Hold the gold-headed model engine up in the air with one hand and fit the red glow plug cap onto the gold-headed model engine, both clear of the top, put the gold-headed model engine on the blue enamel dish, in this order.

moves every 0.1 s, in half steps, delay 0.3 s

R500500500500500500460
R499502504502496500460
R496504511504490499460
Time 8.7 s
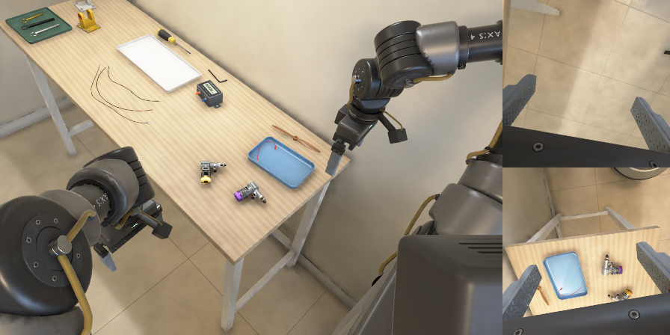C551 R564652385500600500437500422110e620558368 L454679338500600500437500422110e456576280

R489508522510478498460
R485514535515464495460
R480520550519452493460
R476522561523442492460
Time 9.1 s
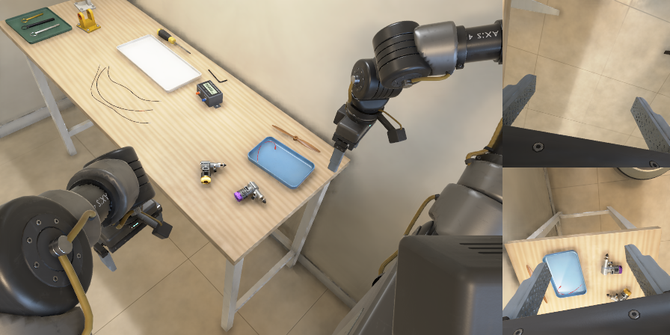C551 R564652386500600502440501420079e619558368 L454679338500600500437500422110e456576280

R473524567527436490471
R473524567528434485500
R473524567528436483500
R471524568527438481500
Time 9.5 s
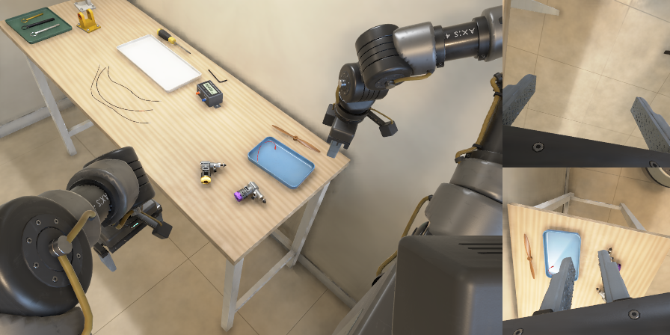C551 R560656396502599515470515406021e612558372 L454679338500600500437500422110e456576280

R471524568527438477500
R473524569526438473500
R473524567526438471500
R471522568525440469500
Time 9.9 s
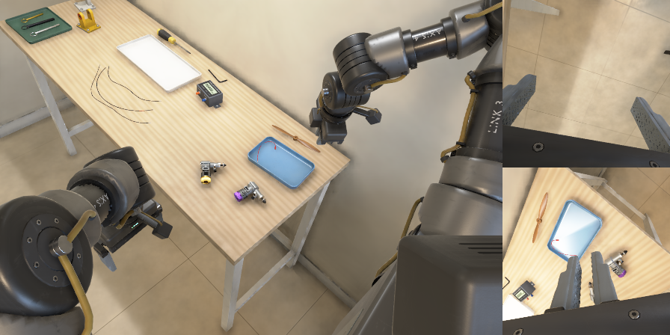C551 R554661409503594533513532406014e602559377 L454679338500600500437500422110e456576280

R471522568527442467500e446528529
R471522568526444463500e451538532
R473522567526446461500e452542530
R473522567526448459500e454546530
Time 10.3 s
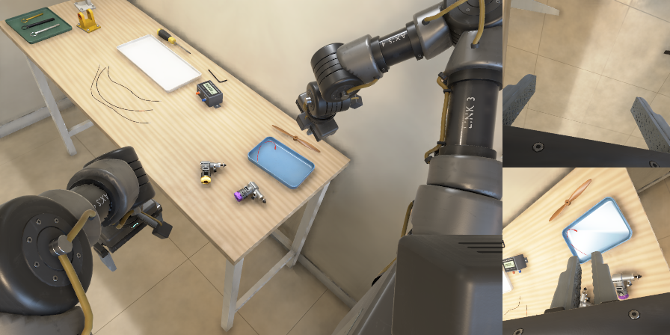C551 R549666422504587549554539426014e591562382 L454679338500600500437500422110e456576280

R473522567525448457500e449542525
R473520567525450455500e453546524
R474518563525454455500e457546521 L500500498
R477516555522462460500e458540517
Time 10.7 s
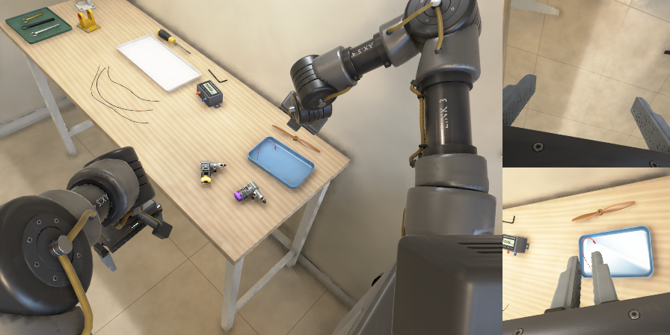C551 R544670435505576564585530457014e581569388 L454679338500600500437500422110e456576280

R481512542517470469500e465530512
R487508531512478476500e477524508
R493504517508488487500e491516506
Re496508503
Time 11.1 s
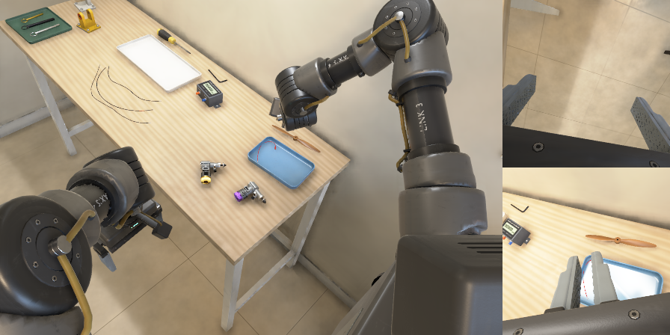C551 R539674447505565576599508486014e573578392 L454679338500600500437500422110e456576280

hold
R500498498500500500500
hold
R500500500
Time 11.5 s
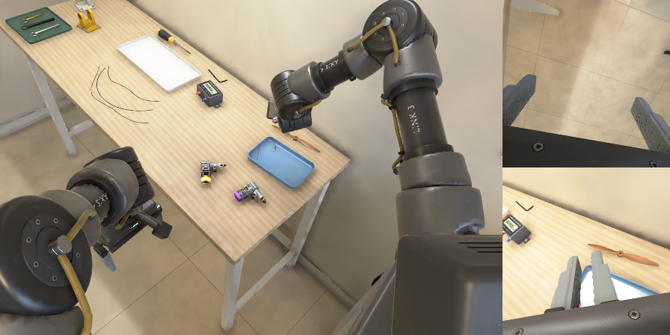C551 R537675450505561579600500494014e570581393 L454679338500600500437500422110e456576280

R500508500e504510501 L500506500e500506500
R502518500e502520502 L500518500e500518500
R502532500e502532500 L500532500e500532500
R500542500e500542500 L500544500e500542500
R498554500e496552503 L500554500e498550502
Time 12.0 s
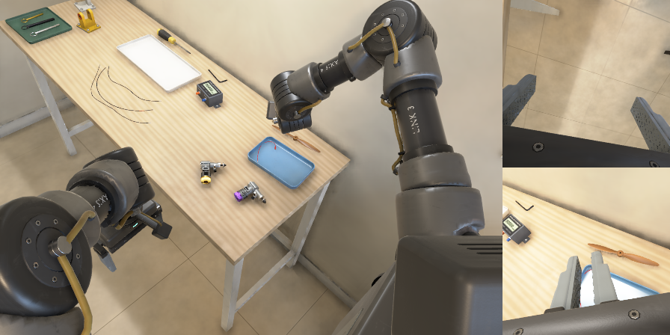C551 R537676450505561579600500494014e570581393 L454680338500600500437500422110e456576280

R498550500e496550503 L500552498e498548502
R500548500e498546500 L500548498e498546500
R500544498e500544500 L500544500e500544500
R502542498e500542500 L500540500e500544500
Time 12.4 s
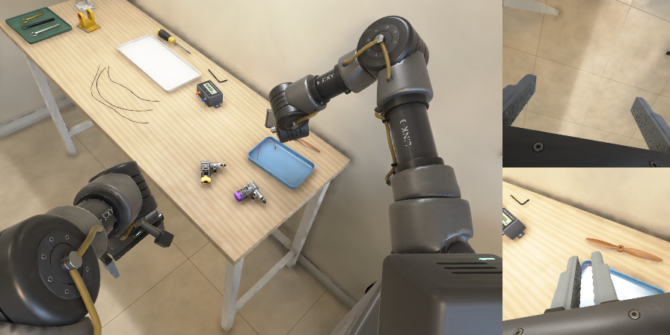C551 R538685450505561579600500494014e570589393 L454689338500600500437500422110e455584281

R500544498e500544500 L500542500e500544500
R500542500e500544500 L500542498e500544498
R500544500e500546500 L500546500e500546500
R500544500e500546500 L500546500e500546500
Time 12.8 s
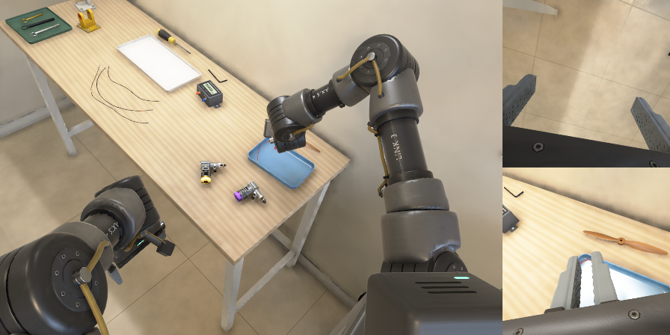C551 R538693450505561579600500494014e569598394 L454697338500600500437500422110e455592281

R500544498e500546500 L500544500e502546500
R500548498e500548500 L500546498e500546500
R500546498e500546500 L500546498e500546500
R500546500e500546500 L500548500e500546500
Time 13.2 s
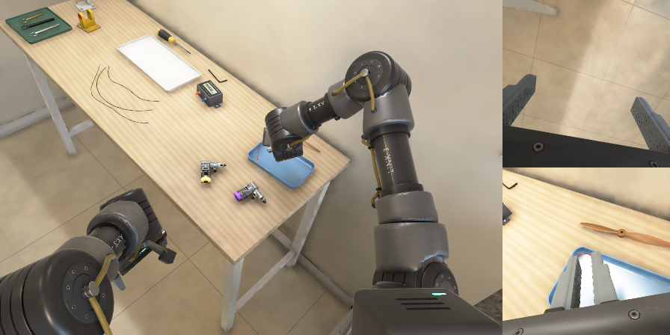C551 R538701450505561579600500494014e569606394 L454705338500600500437500422110e455601281

R500544500e500546500 L500546500e500546500
R500544500e500546500 L500544500e500544500
R500544500e500544500 L500544500e500544500
R500538500e502540500 L500538500e500540498
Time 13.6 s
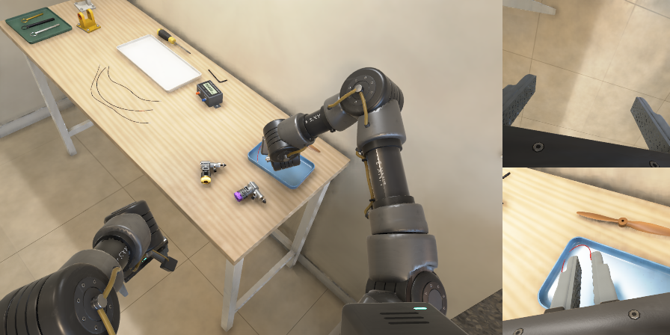C551 R538710450505561579600500494014e569615394 L454714338500600500437500422110e455610281

R500528500e506534497 L500528500e501534496
R500514498 L500514498e501520496
hold
hold
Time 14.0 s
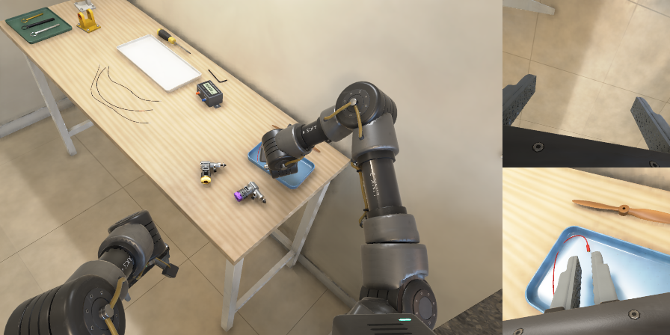C551 R538719450505561579600500494014e569624394 L454723338500600500437500422110e455618281

hold
hold
hold
R500502502
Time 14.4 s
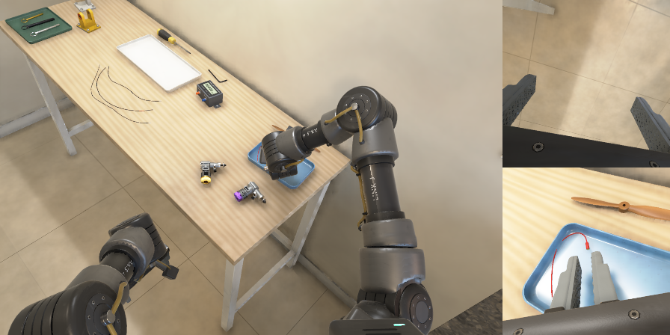C551 R538720450505561579600500494014e570626393 L454724338500600500437500422110e456621280

R501502504
R501504508500498500500
R502506512
R502508512
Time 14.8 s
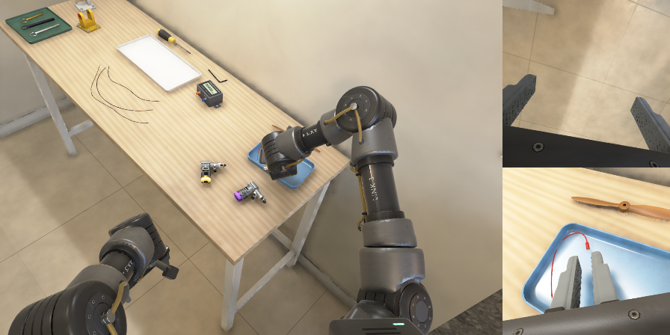C551 R538720450505561579600500494014e570626393 L454724338500600500437500422110e455621280

R502506512
R502506510
R500504510500498500500
R502506510
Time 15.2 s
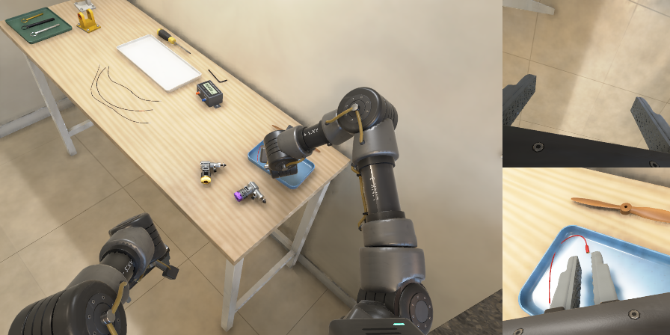C551 R538721452504561579600500495014e571627394 L454724338500600500437500422110e455621280

R502506512
R502506512
R502506510502498500500
R502506510
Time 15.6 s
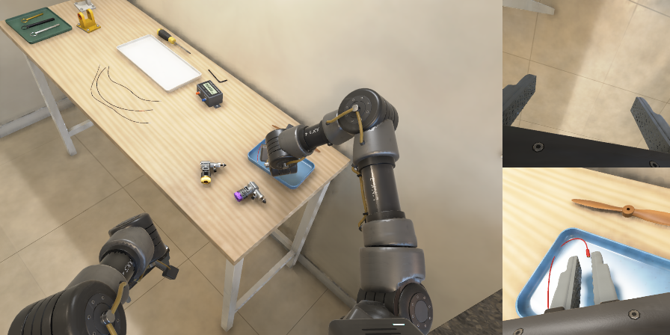C551 R538722454504561579600500496014e572628394 L454724338500600500437500422110e455621280

R502506510
R502506512500498500500
R500506510
R500508510
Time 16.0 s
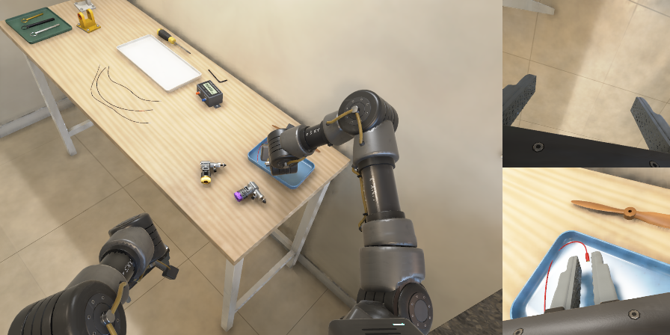C551 R538723456503560580600500496014e572630395 L454724338500600500437500422110e455621280

R499508508
R501508508
R501506508
R501506506 L500500500
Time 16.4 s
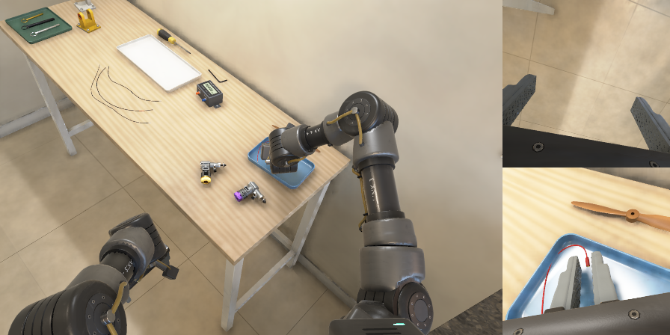C551 R538725459502560580600500497014e573631395 L454724338500600500437500422110e455621280

R501506504
R498506502
R498504502
R498504500
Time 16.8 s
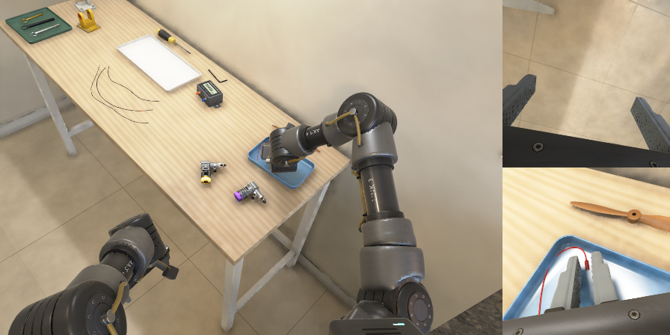C551 R539726460502560580600500497014e573632395 L454724338500600500437500422110e455621280

R500504500
R500504502
R500506502
R500500500
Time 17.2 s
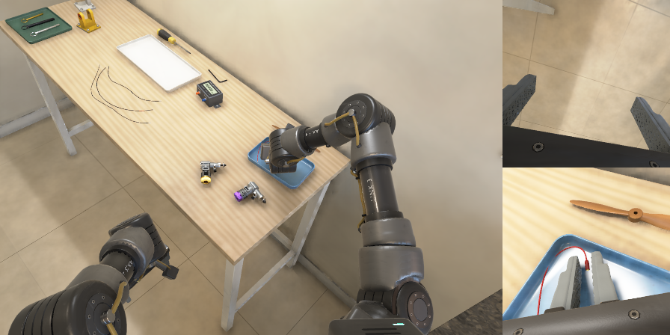C551 R538727460502560580600500497014e572633396 L454724338500600500437500422110e455621280

hold
hold
hold
hold
hold
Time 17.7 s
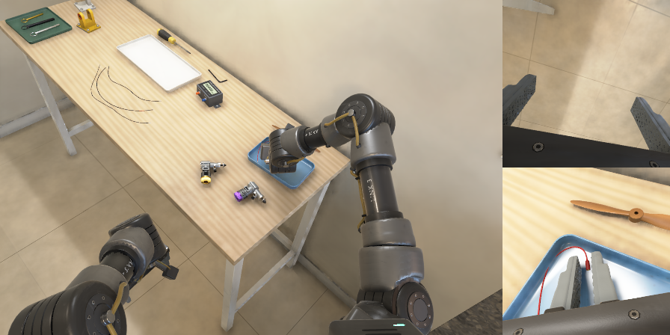C551 R538727460502560580600500497014e572633396 L454724338500600500437500422110e455621280

R500500498
R501500496
hold
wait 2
R498500500500500500486
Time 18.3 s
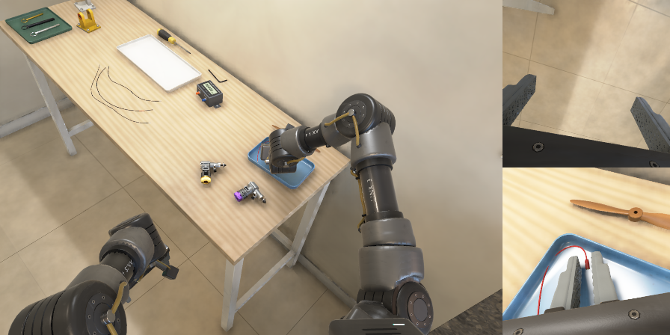C551 R538727460502560580600500497014e572633396 L454724338500600500437500422110e455621280

hold
hold
hold
hold
hold
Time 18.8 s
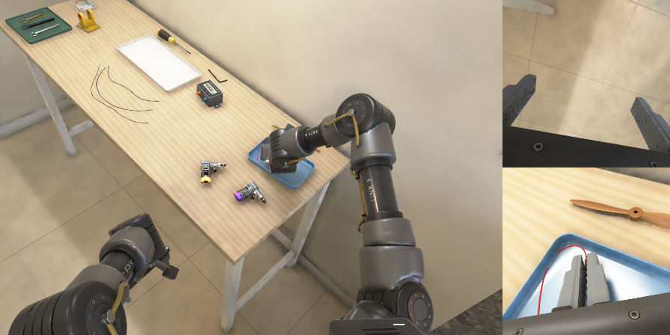C551 R538727460502560580600500497004e572633396 L454724338500600500437500422110e455621280

R501490496 L505494503504498497460
R505476491 L509488507507496495460
R505452483 L514480512515494491460
R506432475 L521472515520492487460
R502418465497500505500 L530460519527490481460
R499416456491498510500 L532454525531486479460
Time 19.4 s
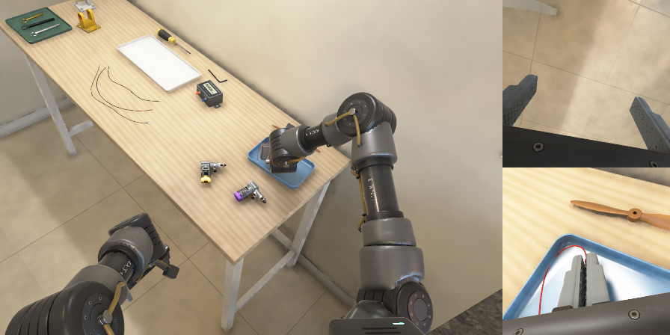C551 R538727460502560580600500497004e573631395 L454724338501600501438501422107e454620279

R489428445485494519500 L535450529535486476465
R479446436478490528500 L537450530534486474500
R470466428472488539500 L537448530534486472500
R461478421465486548500 L537446528532486472500
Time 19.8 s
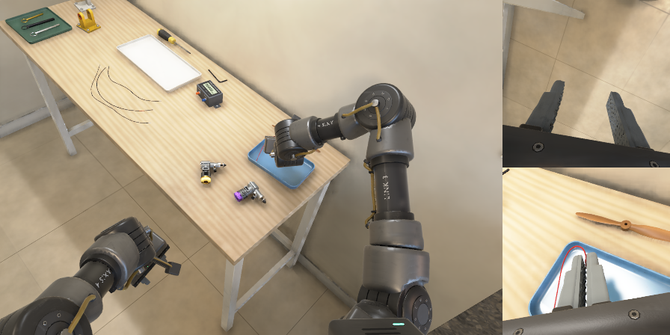C551 R539712453500562578600503498004e581622392 L460717342511598518445522420043e446617272

R454484414460484553500 L537446528532488472500
R451486413458482553500 L537446528532488470500
R451486411460482555500 L535446529532488470500
R451484413460482555500 L533446527531488469500
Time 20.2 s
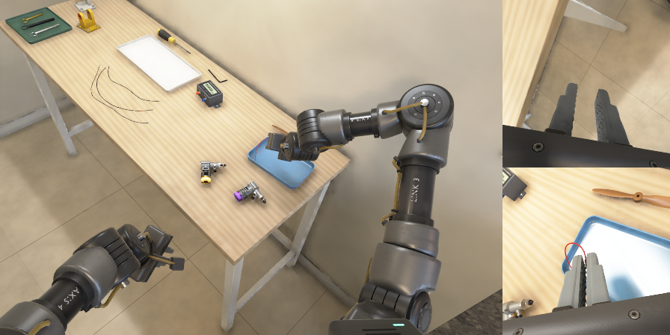C551 R534704440479572566597525502004e601620388 L467707348524588541458547423022e436617264

R451482413460482555500 L533446527531490469500
R453480412458482553500 L535444527531492469500
R453478410458482553500 L535444527531492469500
R453476410458482555500e524690484 L534446525529492469500
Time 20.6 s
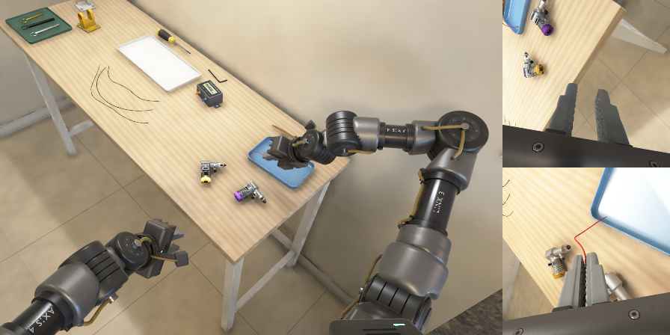C551 R525701423447573543582558501004e622635385 L473697353536572560475569432022e428622257

R455476412460482555500e510680474 L531458525524494472500
R459476413460482553500e500658465 L529468528519496479500
R459472413460482553500e492646461 L527482530514496486500
R462472415462482553500e483634456 L528496532509498490500
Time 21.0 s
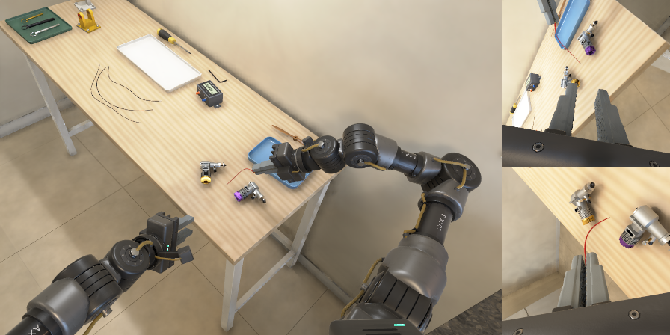C551 R517696407420558517557582490004e632667383 L480686358544550574495584447022e421630254

R461472421464482551500 L526506534
R460474430469484546500 L524512533502500498500
R460482444475488534500 L521512529502500500500
R465486457482490525500 L516512524
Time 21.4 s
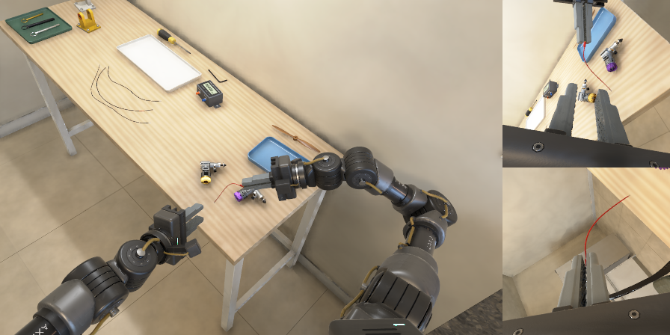C551 R509692390404528496528592472004e631695376 L485682364547537580506589455022e421636257

R471490474490494514500 L511508518
R480496487495498507500 L508506513
R489500496
hold
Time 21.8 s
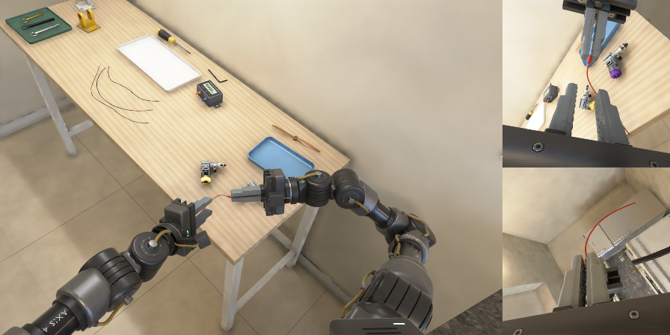C551 R502688380401504485510591459004e624712370 L489684369548536580506589456022e424640263

hold
hold
hold
hold
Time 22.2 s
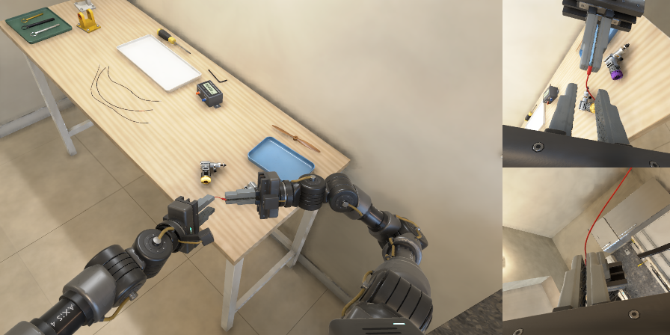C551 R499687377401499484506590456004e621715370 L491685372548536580506590456022e426640265

hold
hold
hold
hold
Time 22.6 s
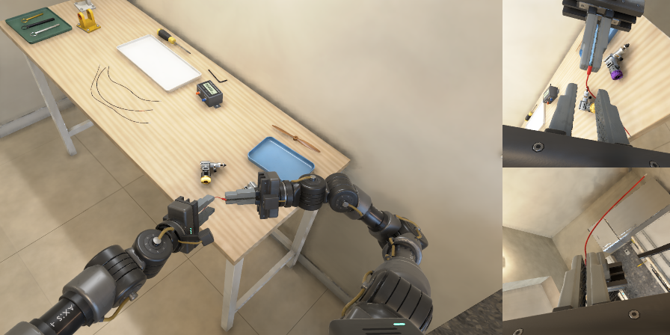C551 R499687377401499484506590456004e621715370 L491685372548536580506590456022e426640265

hold
hold
hold
hold
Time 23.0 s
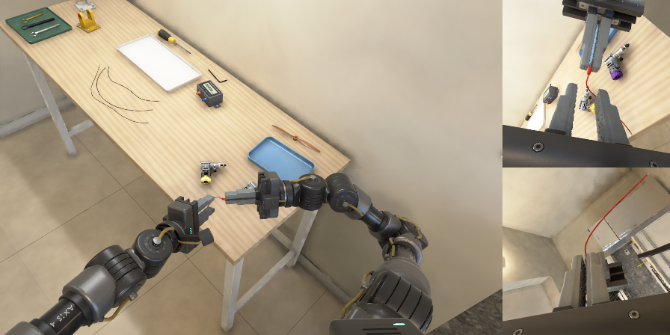C551 R499687377401499484506590456004e621715370 L491685372548536580506590456022e426640265

hold
hold
hold
hold
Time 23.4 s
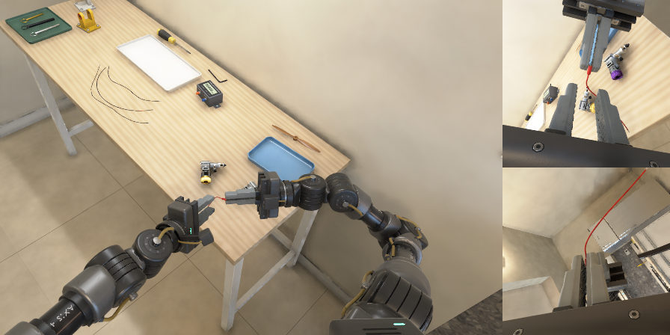C551 R499687377401499484506590456004e621715370 L491685372548536580506590456022e426640265

hold
hold
L502500502
L505502505
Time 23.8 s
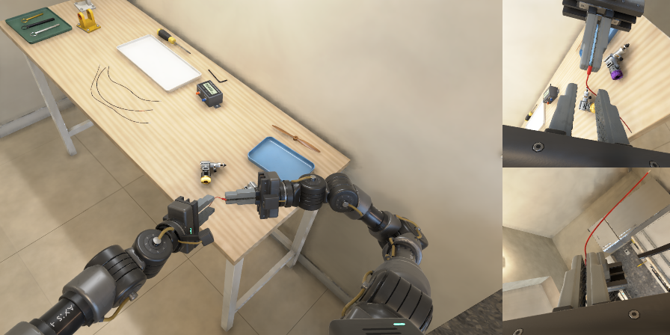C551 R499687377401499484506590456004e621715370 L491685372548536580506590456022e426640265

L510504509
L512506514
L517508517e520500521
L517510519
L517508517
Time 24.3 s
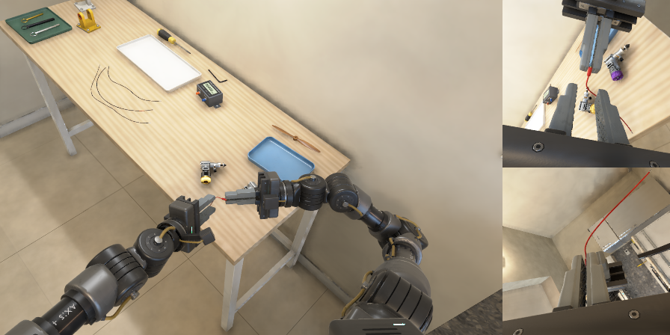C551 R499687377401499484506590456004e621715370 L491685372548536580506590456022e426641266

L515508516
R500498498 L510506513
L508504509
hold
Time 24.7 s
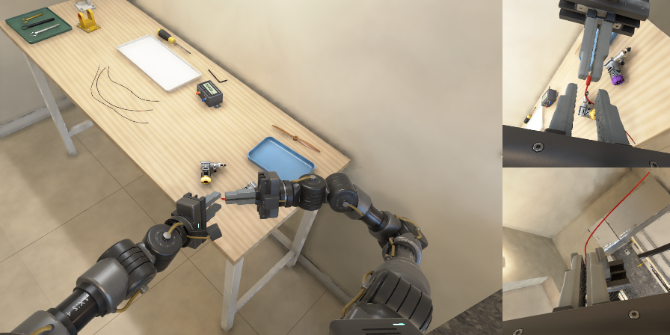C551 R499687377401499484506590456004e621715370 L494687376548536580506590456022e430641270

hold
hold
L500500498500500500478
R500500500
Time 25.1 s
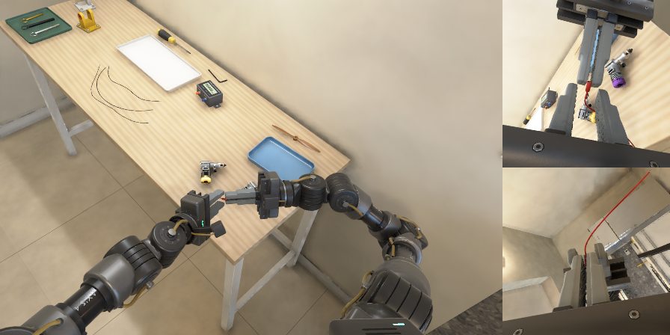C551 R499687377401499484506590456004e621715370 L496688378548536580506590456022e431642271

L500500500
hold
hold
hold
hold
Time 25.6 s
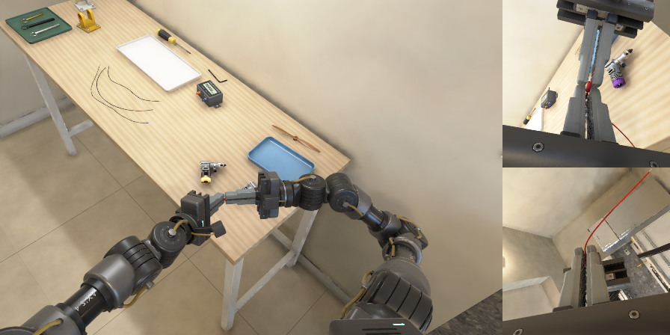C551 R499687377401499484506590456004e621715370 L496688378548536580506590456004e431642271

hold
R500500500500500500540
R500500500500500500540
R500500500500500500540
R500500498500500500531
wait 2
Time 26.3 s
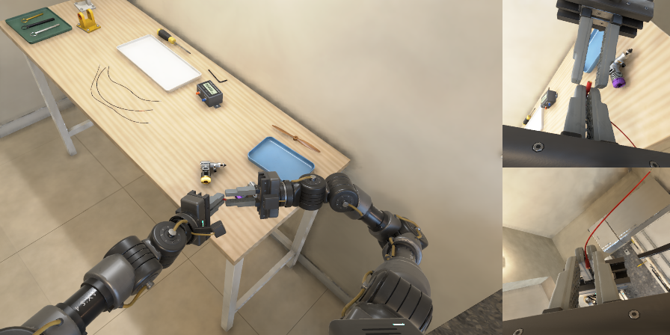C551 R499687377401499484506590456016e621715370 L496688378548536580506590456004e431642271

R500498500
hold
R506498501
R514500502
R525502506495500497500
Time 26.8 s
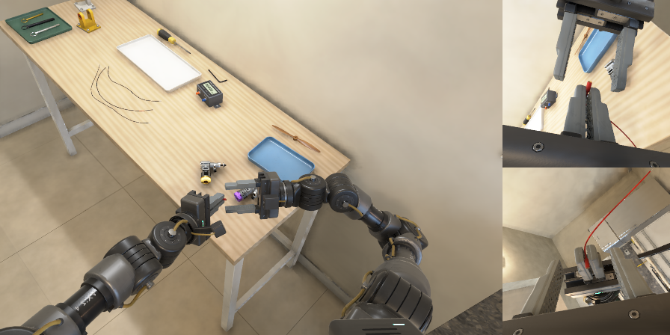C551 R499687377401499484506590456055e621715370 L496688378548536580506590456004e431642271

R528504512489502492500
R525506518479504483500
R518508523469508475500
R506512525460510466500
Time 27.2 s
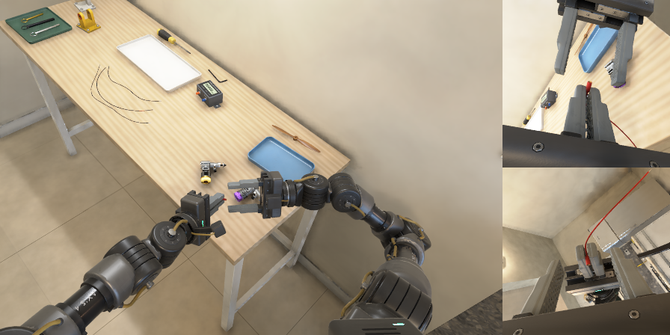C551 R501687378401499484507589455055e623714369 L496688378548536580506590456004e431642271

R492512528453512461500
R482512527450514457500
R481512530448514458500
R483512529448518458500
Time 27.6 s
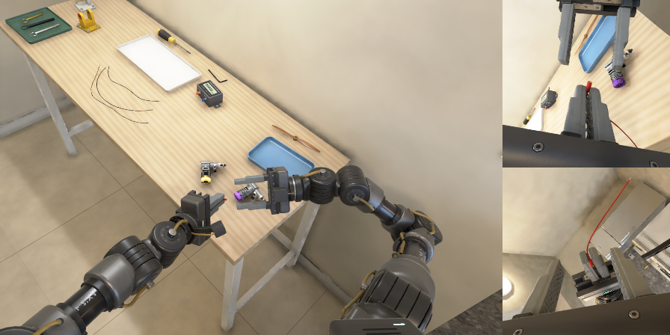C551 R505689382402511487517577439055e628706372 L496688378548536580506590456004e431642271

R484514529451524459500
R484512529453528459500
R484512529455532461500
R484512529455534461500
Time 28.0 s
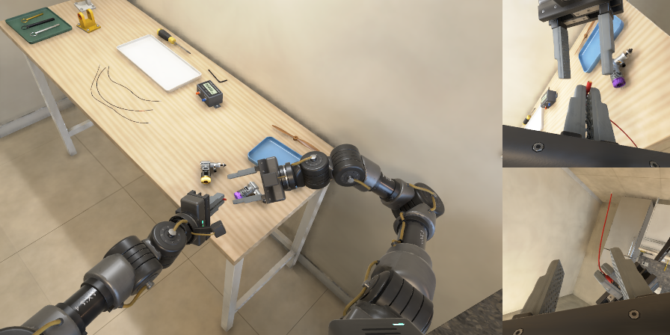C551 R501691387407534488527546416055e623690383 L496688378548536580506590456004e431642271

R484512529457536460500e413470539
R484510529459538460500e419448538
R484508529461540462500e426438532
R484508529466544463500e428432528
